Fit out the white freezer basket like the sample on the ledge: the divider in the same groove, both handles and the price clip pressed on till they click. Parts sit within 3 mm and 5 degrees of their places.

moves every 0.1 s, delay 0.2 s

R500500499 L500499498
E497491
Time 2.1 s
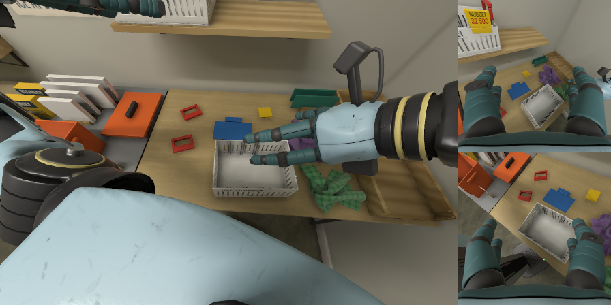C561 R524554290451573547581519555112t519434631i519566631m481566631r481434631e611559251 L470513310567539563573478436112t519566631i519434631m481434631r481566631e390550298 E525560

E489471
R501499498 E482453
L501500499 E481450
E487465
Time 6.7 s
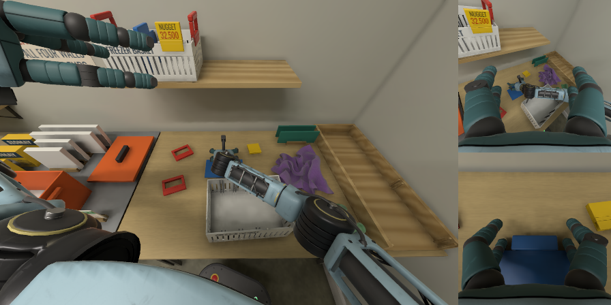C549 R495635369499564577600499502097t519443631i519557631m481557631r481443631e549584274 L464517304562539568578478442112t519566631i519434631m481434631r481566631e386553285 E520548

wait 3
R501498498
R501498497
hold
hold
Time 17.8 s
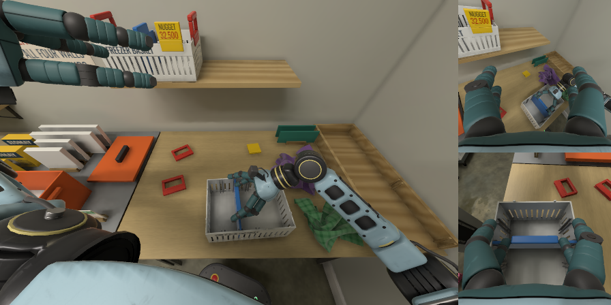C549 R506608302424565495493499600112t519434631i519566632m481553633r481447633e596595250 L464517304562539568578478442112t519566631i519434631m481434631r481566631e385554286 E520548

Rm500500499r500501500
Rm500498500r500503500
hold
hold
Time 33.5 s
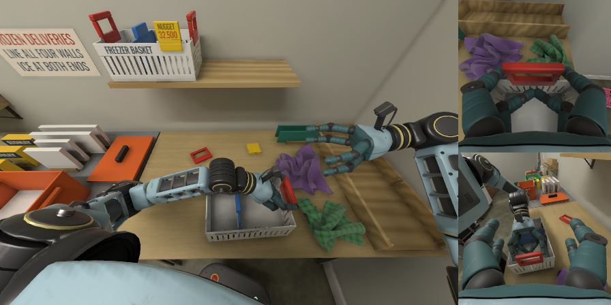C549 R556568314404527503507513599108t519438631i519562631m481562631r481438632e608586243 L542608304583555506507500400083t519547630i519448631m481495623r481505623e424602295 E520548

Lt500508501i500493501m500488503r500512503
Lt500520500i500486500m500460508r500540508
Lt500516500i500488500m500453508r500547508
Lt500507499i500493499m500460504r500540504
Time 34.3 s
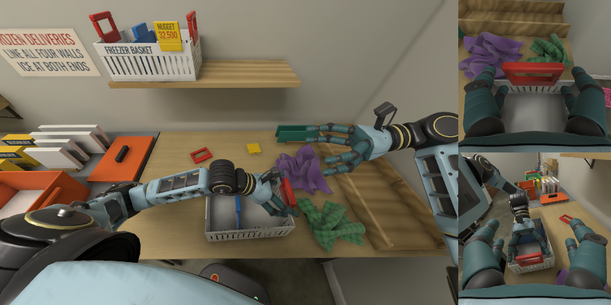C549 R556568315404527503507513599108t519438631i519562631m481562631r481438632e608586243 L542609305583555506507500400112t519563631i519433631m481444632r481556632e423603295 E520548

hold
hold
L490488500499499501500t500502500i500498500m500498500r500502500
L480476501497498503500i500498500m500498500r500502500
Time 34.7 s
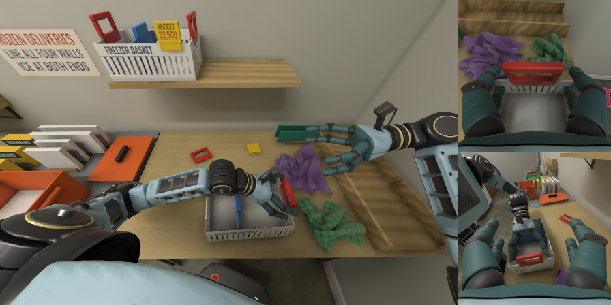C549 R556568314404527503507513599108t519438631i519562631m481562631r481438632e608586243 L542609304583555506507500400105t519560631i519440631m481440631r481560631e423603295 E520548

L465465505492495507500
L455462510486491511500
L447467519481485515500
L445477526479479519500
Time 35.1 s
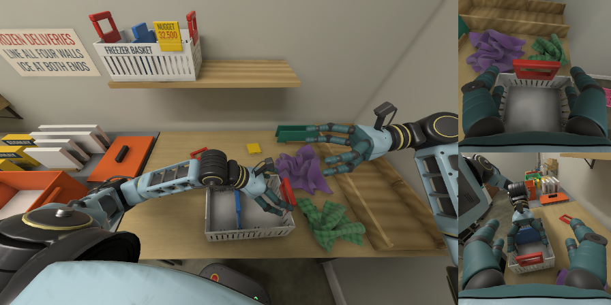C549 R556568314404527503507513599108t519438631i519562631m481562631r481438632e608586243 L534601306580559506511495401108t519562631i519438631m481438631r481562631e420599297 E520548

L446489533480474520500
L449499538482470520500e490480508
L453508543485467519500e493485506
L455514545488464518500e495489504
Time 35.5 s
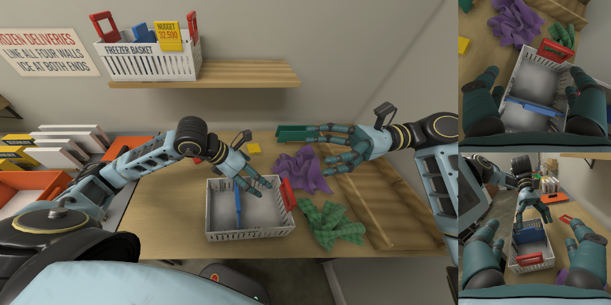C549 R556568314404527503507513599108t519438631i519562631m481562631r481438632e608586243 L515595315564576508538477411109t519562631i519438631m481438631r481562631e413589302 E520548

L458520547491462517500
L460523548494461515500
L461527548496460513500
L462529548499459512500
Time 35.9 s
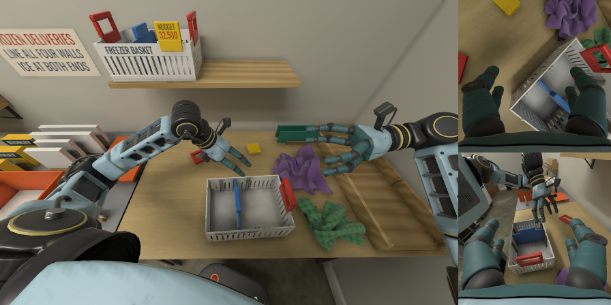C549 R556568314404527503507513599108t519438631i519562631m481562631r481438632e608586243 L499600332542589518576477439109t519562631i519438631m481438631r481562631e410585303 E520548

L463531547501459511500
L464532546502459510500
L463533545504458509500
L463534544505459508500
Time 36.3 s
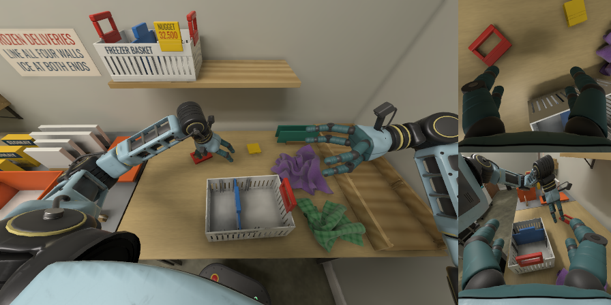C549 R556568314404527503507513599108t519438631i519562631m481562631r481438632e608586243 L486611349517594530598488483109t519562631i519438631m481438631r481562631e410584303 E520548

L465533540506461508500
L467531534506465508500e513503506
L473528526505472506500e511501506
L479523518504480505500e508499506
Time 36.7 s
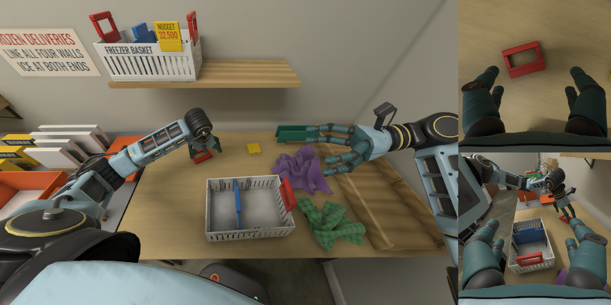C549 R556568314404527503507513599108t519438631i519562631m481562631r481438632e609586243 L473622365492593537595496530109t519562631i519438631m481438631r481562631e413586304 E520548

L488515510502488503500e505499504
hold
hold
hold
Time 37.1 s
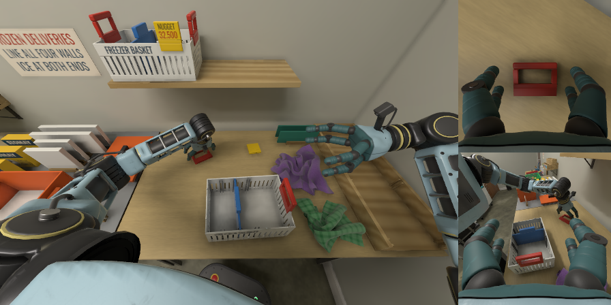C549 R556568314404527503507513599108t519438631i519562631m481562631r481438632e608586243 L466630371478591536586500551109t519562631i519438631m481438631r481562631e416586306 E520548

hold
L500505499501500500500
L500510500
L500512500
L500511500
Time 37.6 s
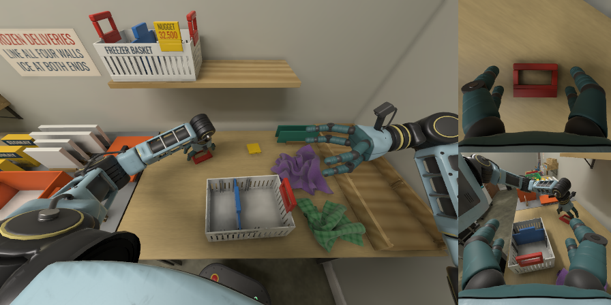C549 R556568314404527503507513599108t519438631i519562631m481562631r481438632e608586243 L466630371478590537585500552109t519562631i519438631m481438631r481562631e416586306 E520548

L500509499
L500507499
hold
hold
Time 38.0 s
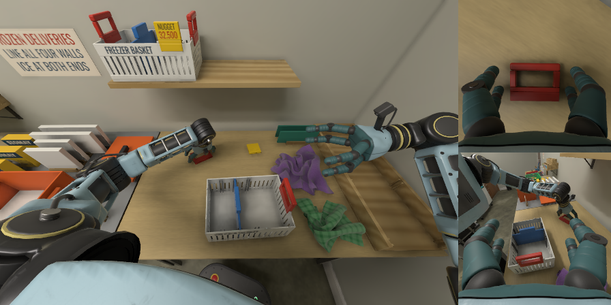C549 R556568314404527503507513599108t519438631i519562631m481562631r481438632e608586243 L466635371478590537585500552109t519562631i519438631m481438631r481562631e417587305 E520548

hold
hold
Lt500513496i500489497m500510501r500490501
Lt500515495i500488496m500523503r500477503
Li500488496m500528504r500472504
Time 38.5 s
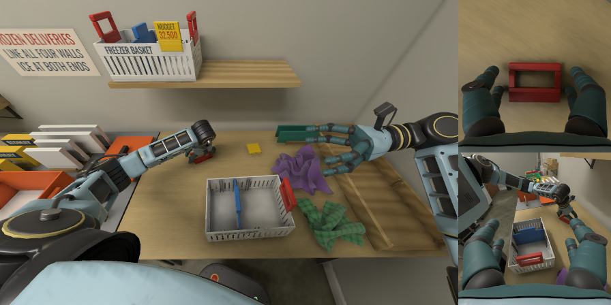C549 R556568314404527503507513599108t519438631i519562631m481562631r481438632e608586243 L466636371478590537585500552109t519563631i519438631m481438631r481562631e417588305 E520548

Li500492496m500528501r500472501
Li500495498m500528500r500472500
hold
hold
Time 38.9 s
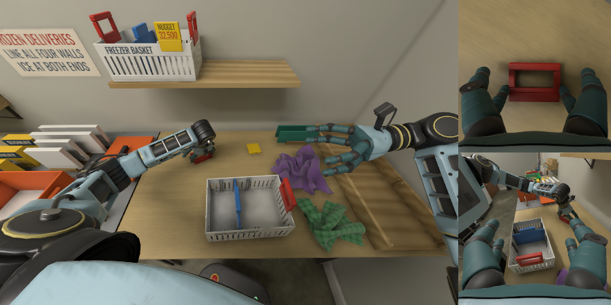C549 R556568314404527503507513599108t519438631i519562631m481562631r481438632e608586243 L466635372478590537585500552112t519577626i519425627m481449633r481550633e417588305 E520548

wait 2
R489504501500499500500 L500494498499504498500
R479509503 L501488497498509495500
R473513504499498500500 L502481496496517490500
R474513504498498499500 L503479494495524485500
R477511503 L505478492495529482500
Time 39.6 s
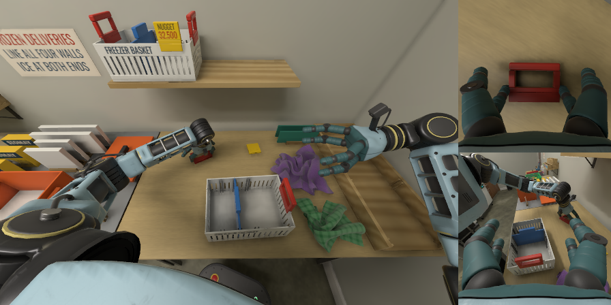C549 R553569315404527502506513599108t519438631i519562631m481562631r481438632e607587244 L466634371481591537588498548112t519577626i519423626m481450633r481550633e415587305 E520548

R479509502499499499500 L507478491497532480500
R482509502499499499500 L509479490500534479500
R483508502499498500500 L510480488503534478500
R484508502 L510481487506534478500
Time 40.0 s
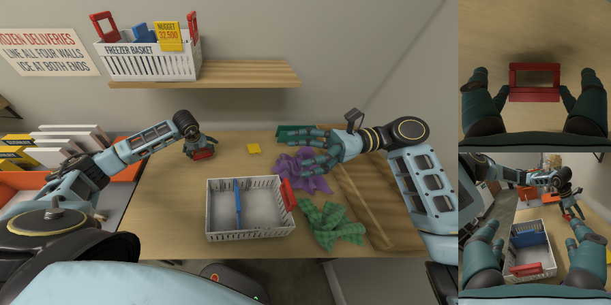C549 R545574317404528500504515599108t519438631i519562631m481562631r481438632e604589246 L469627369510594533597483519112t519577626i519423626m481450633r481550633e405581301 E520548

R484507503e495501506 L511481485509533478500
R483507503501499500500 L512481483512533478500
R482507504 L513481480515532478500
R480509505502499500500 L513481477518530478500
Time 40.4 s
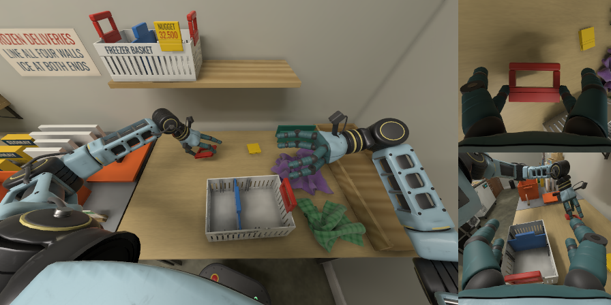C549 R539577318404528498502516599108t519438631i519562631m481562631r481438632e602590248 L473620364546585526588459478112t519577626i519423626m481450633r481550633e395575294 E520548

R478510506502499500500 L514480473521529478500e487495481
R474512508502499500500 L514478467523527479500e487497478
R470513509502498500500 L514476462525525479500e488502475
R464516510502498500500 L513473454527523479500e490513468
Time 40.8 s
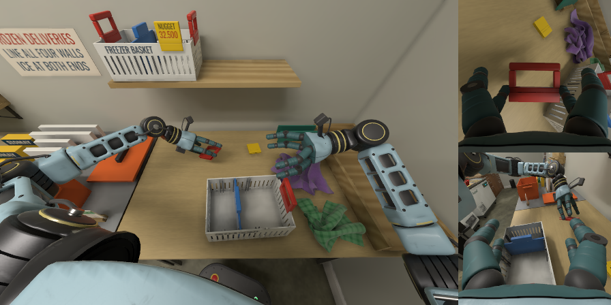C549 R532580320404528497501514599108t519438631i519562631m481562631r481438632e599591251 L479613356574565518560448440112t519577626i519423626m481450633r481550633e389571288 E520548

R460518511502498500500 L511471450529522479500
R459519510501498500500 L508470450528519480500
R462517509 L506471454526515480500
R469514507500499500500 L505476464521512482500
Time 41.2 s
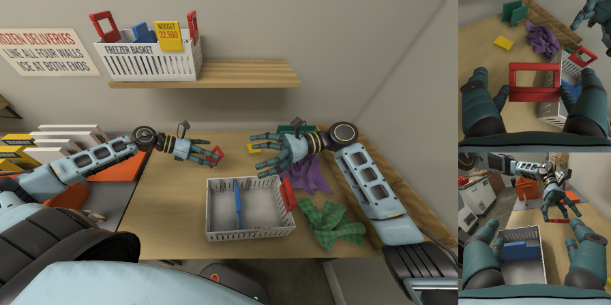C549 R519585324404527495498513599108t519438631i519562631m481562631r481438632e592592256 L484604342591540510527461412112t519577626i519423626m481450633r481550633e386574277 E520548

R478510505 L505481474516509485500
R488506503 L504488485510506491500
hold
hold
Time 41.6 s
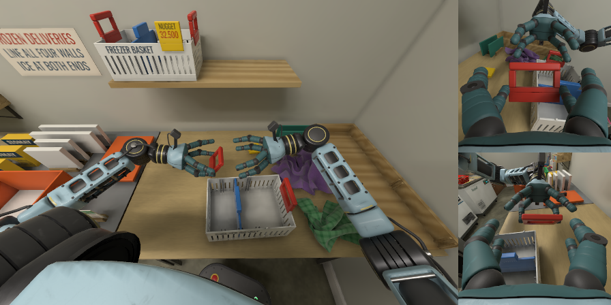C549 R508591327404527493496512599108t519438631i519562631m481562631r481438632e585593261 L486595329598518503506484402112t519577626i519423626m481450633r481550633e389587264 E520548

hold
hold
hold
L501500498
R502499498 L502500498
